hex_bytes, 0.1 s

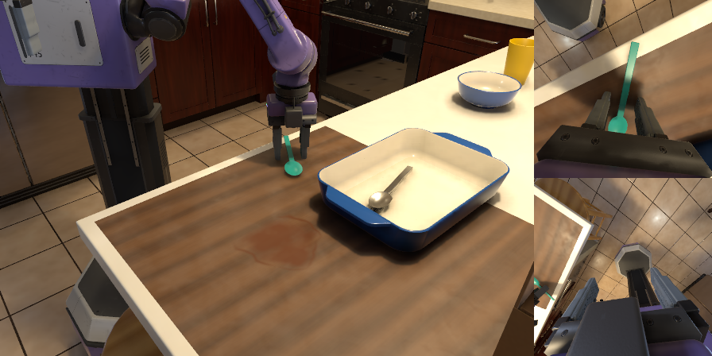R -431 208 716, 0 100 0, -99 0 10, 94. L 44 465 808, 0 100 0, 100 0 6, 44. Camera 1398, -1 55 84, 100 1 0

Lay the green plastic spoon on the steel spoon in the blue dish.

800800800800800800000800800800800800800ED6
